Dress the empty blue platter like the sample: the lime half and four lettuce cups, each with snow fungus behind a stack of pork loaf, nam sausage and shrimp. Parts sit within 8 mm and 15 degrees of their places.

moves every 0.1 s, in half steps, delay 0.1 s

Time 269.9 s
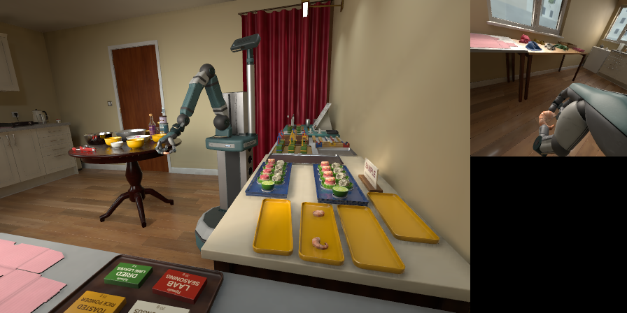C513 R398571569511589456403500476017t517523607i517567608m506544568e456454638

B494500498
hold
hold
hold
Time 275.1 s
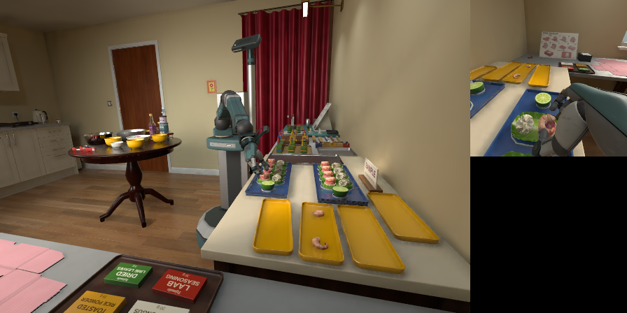C513 R523569461554579472453500411026t516518607i516575608m506543571e490498583

R500442500m500500502
R500450500
R500470500m500500501
hold
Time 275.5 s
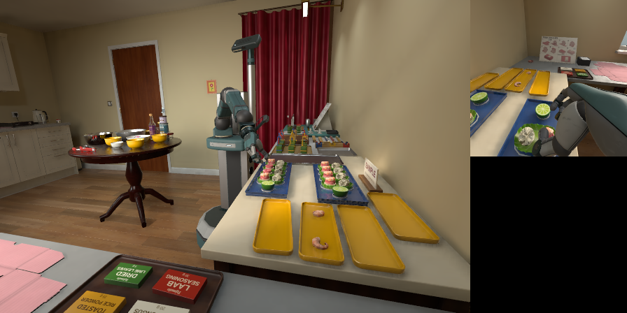C513 R523558461554579472453500411025t516519606i516575608m506543573e489494585

hold
hold
B502500502
B509500508
B520500516
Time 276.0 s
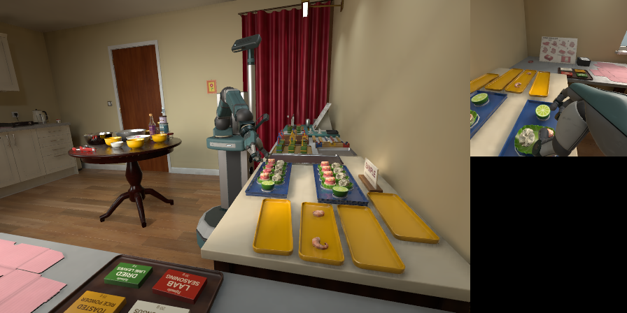C513 R524558461554579472454500411025t516519606i516575608m506543574e489493585

B532501525
R500502498 B543501534
R502500500 B551502541
R502500500 B558502546
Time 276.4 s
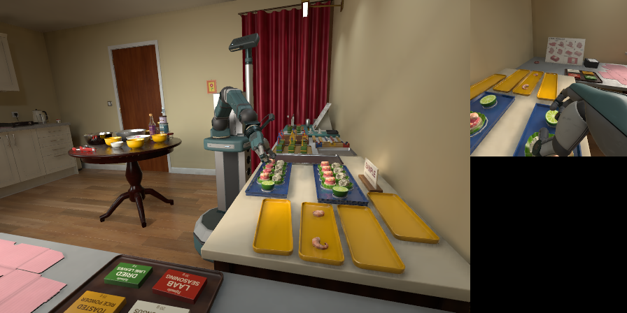C513 R533558452556579476461500408025t516519606i516575608m506543574e489493572

B564503551
B569503554
B571504557
B572504557
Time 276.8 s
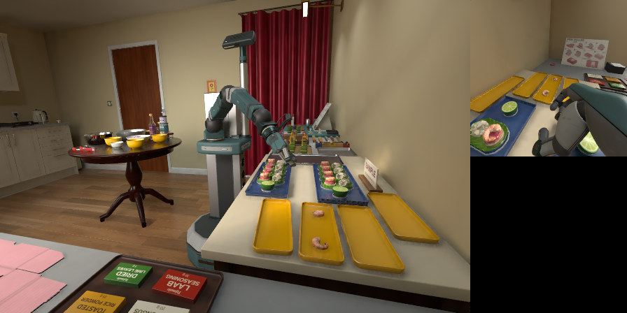C513 R550558440559579484473500404025t516519606i516575608m506543574e491493555

R502500502 B570504555
B567503552
B562503549
B556503544
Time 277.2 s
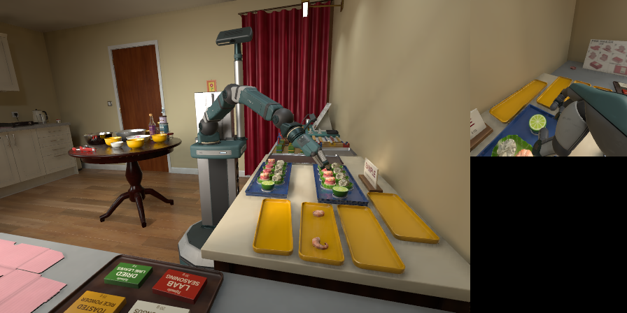C513 R573558428561579493489500401025t516519606i516575608m506543574e496493533

B548502538
R498500500 B538502529
B528501521
R498498502 B517501512
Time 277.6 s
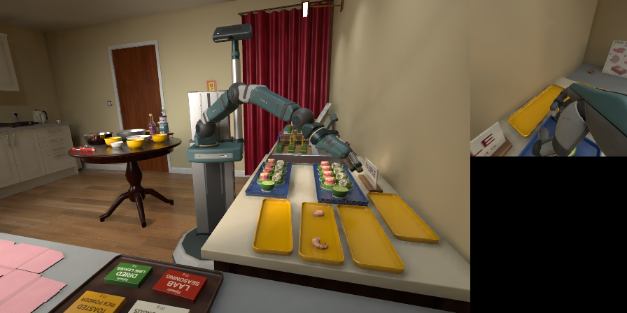C513 R590558422561579500500501400025t516519606i516575608m506543574e502493517

R498498498
hold
hold
hold
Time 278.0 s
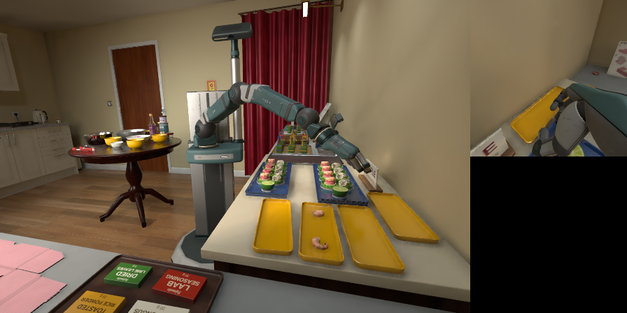C513 R593558420561579501502500400025t516519606i516575608m506543574e503493513

hold
hold
R482504490500502502500t500498500i500502499 B500500500
R462512477501504504500
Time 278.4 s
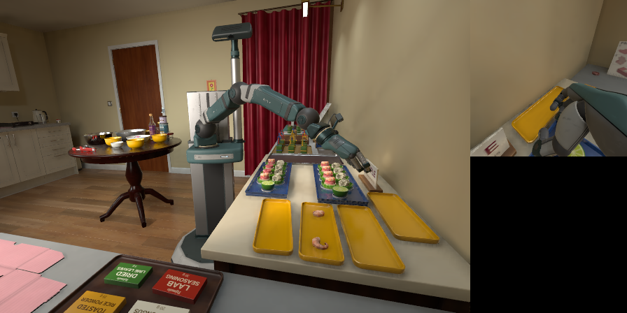C513 R593558421561579501502500400025t516519606i516575608m506543574e503493514

R440518462499504508500i500502500
R427524454499506510500
R418526449499506510500
R413528446501506510500
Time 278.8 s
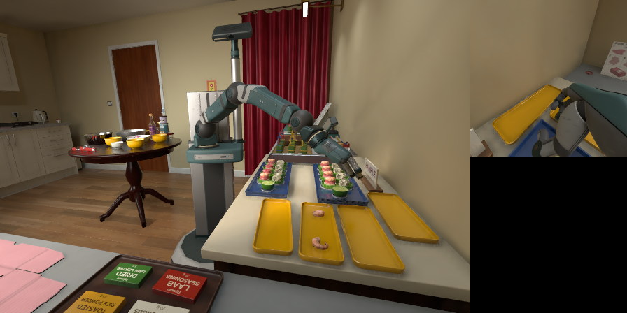C513 R583561414557582499499500400028t516517606i516577608m506543574e500493511

R411530444502506512500
R411534446502506512500
R418536449499506510500
R424534452499504508500
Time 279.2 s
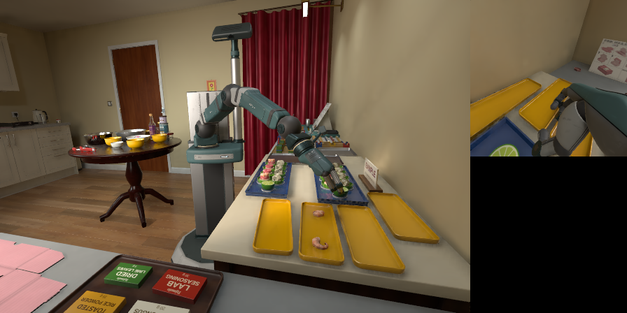C513 R565568403550586498494501400028t516517606i516577608m506543574e494496505

R436530461501504508500
R451522471501504506500
R473512484
R489504494
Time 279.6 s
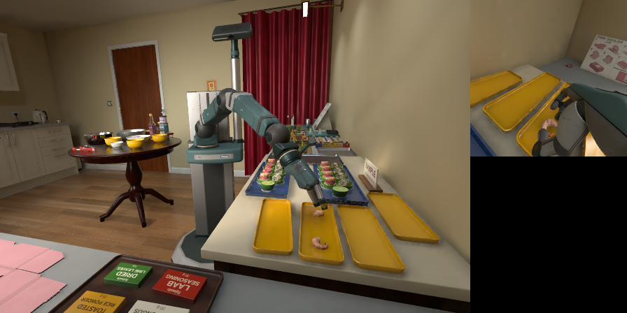C513 R552574395546589497491501400028t516517606i516577608m506543574e490500501

hold
R498498500
hold
hold
R500514500
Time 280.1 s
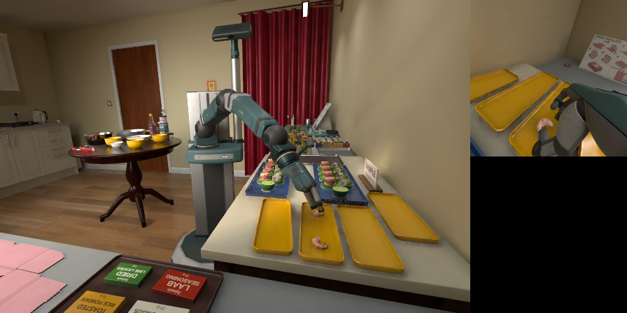C513 R551574394545589496491500400028t516517606i516577608m506543574e490501500

R500530500
R500536500
R500528500
R500514500
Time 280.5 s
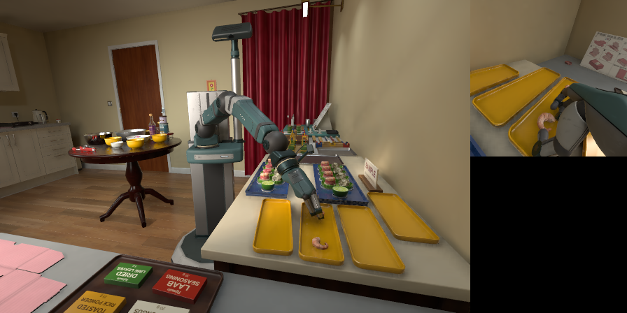C513 R551580394545589496491500400028t516517606i516577608m506543574e490503500

hold
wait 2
Rt500505500i500495500
hold
Ri500495500
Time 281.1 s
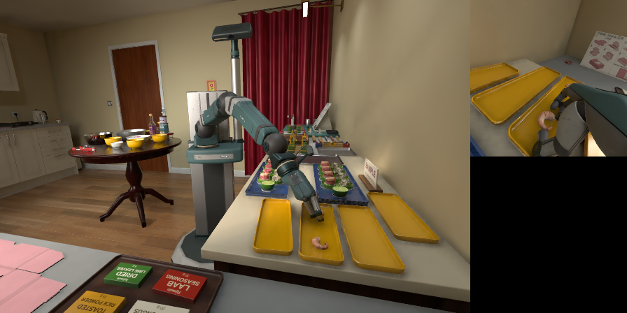C513 R551581394545589496491500400025t516519606i516575607m506543574e490504499

Ri500495500
Rt500502500i500495500
Ri500495500
Rt500497500i501495500
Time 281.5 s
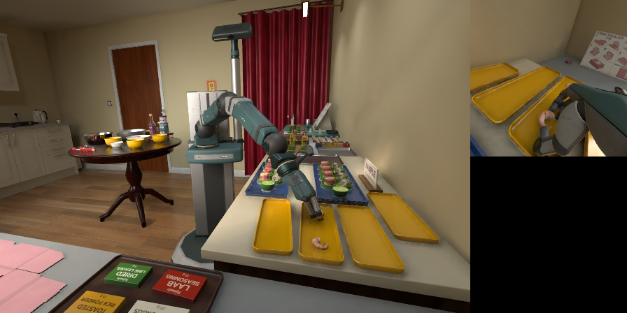C513 R551581394545589496491500400019t517522606i517569608m506543574e490504499

Rt500500499i500499500
Rt500503499i500498499m500500497
Rt500505499
Rt500505500i500497499m500500497
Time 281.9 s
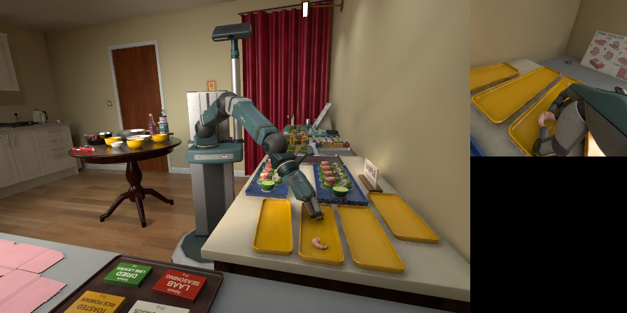C513 R551581394545589496491500400019t517522606i517567608m506543573e490504499

Rt500504499i501496499m500500497
Rt500503499m500500497
Rt500502499m500500497
Ri500497499m500500497
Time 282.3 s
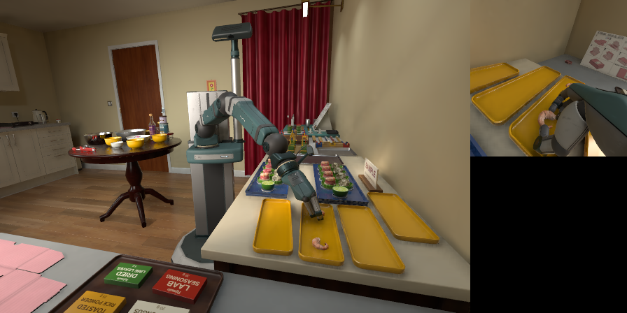C513 R551581394545589496491500400017t517524607i518568608m506544569e490504499

R500498500t499501499m500500499
R500480500
R500460500
R500442500
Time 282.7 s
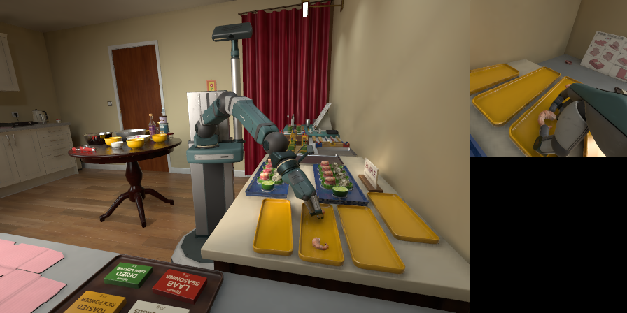C513 R551578394545589496491500400017t517524607i517567607m506544567e490503499

R500442500
R500462498
R500484500
hold
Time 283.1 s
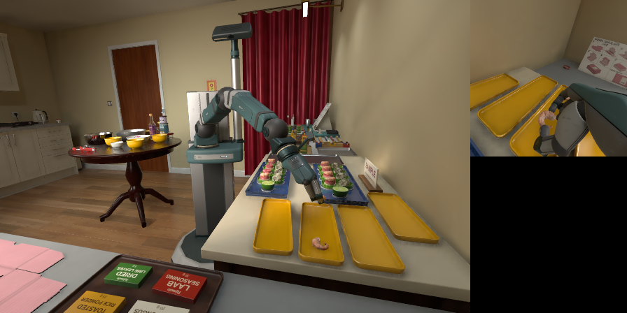C513 R551569394545589496491500400017t517524607i517567607m506544567e489499501

hold
B498500498
B491500493
B480500486
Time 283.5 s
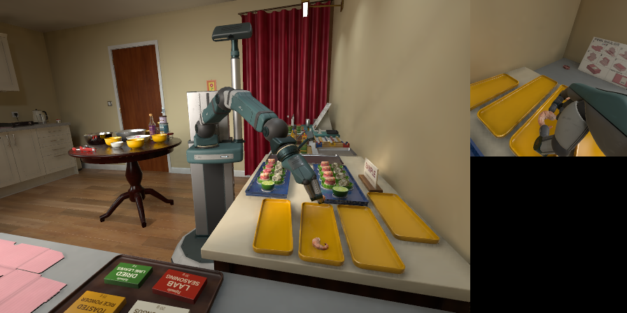C513 R550569394545589496491500400017t517524607i517567607m506544567e489499501

B469501479
R498498502 B460501473
B451501468
R498500500 B444502463
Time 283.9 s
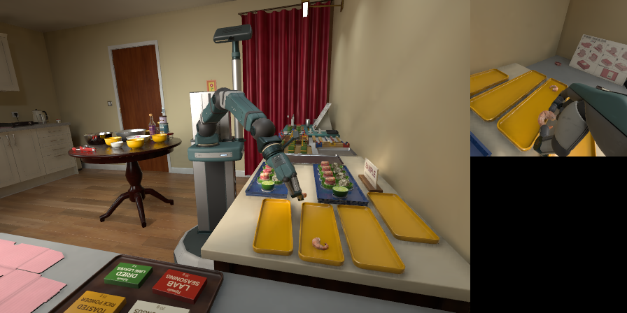C513 R536570403545589493483500401017t517524607i517567607m506544567e484499515

B437502456
B432503452
R500498500 B429503451
B427503449
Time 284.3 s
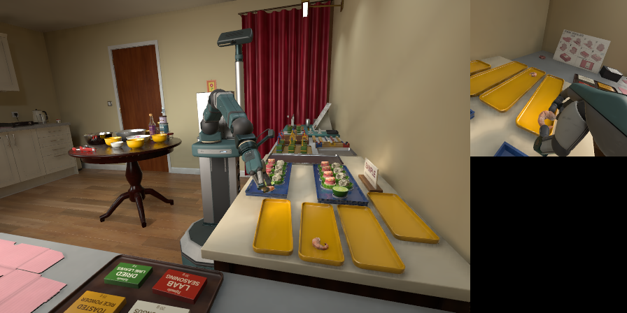C513 R517569419544589487472500404017t517524607i517567607m506544567e479499533

B428503451
B430503451
B433503453
B437503457
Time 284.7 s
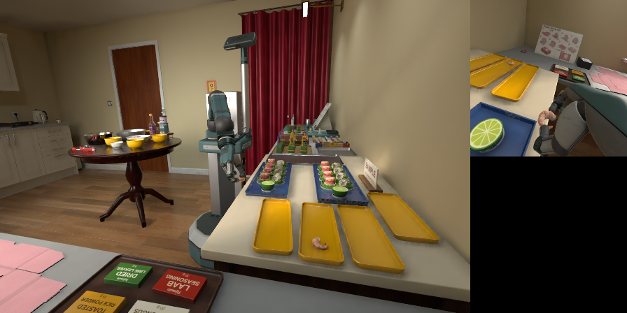C513 R494569443541589481457500410017t517524607i517567607m506544567e474499565

B444502461
B452502467
R500502498 B461501473
B470501480
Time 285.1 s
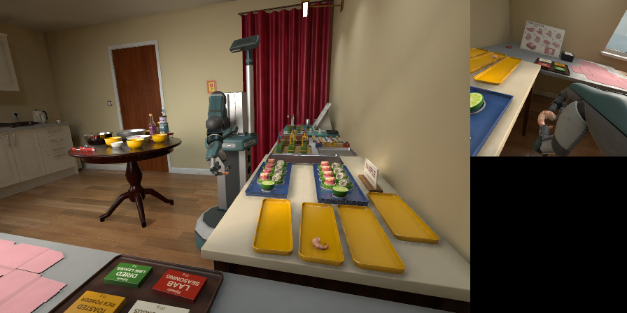C513 R481569461539589476448500415017t517524607i517567607m506544567e474499584

R502500500 B481501488
R502502498 B491501494
hold
hold
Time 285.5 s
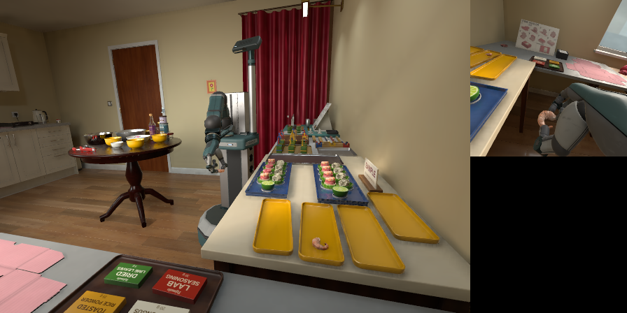C513 R480569466538589476446500416017t517524607i517567607m506544567e474499589

hold
hold
hold
hold
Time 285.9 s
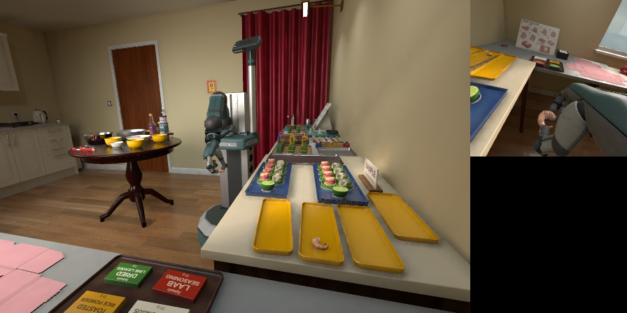C513 R480569465538589476446500416017t517524607i517567607m506544567e474499589

hold
hold
R521496507500496500500 B500500500
R546492513500492500500
R574486520500488502500
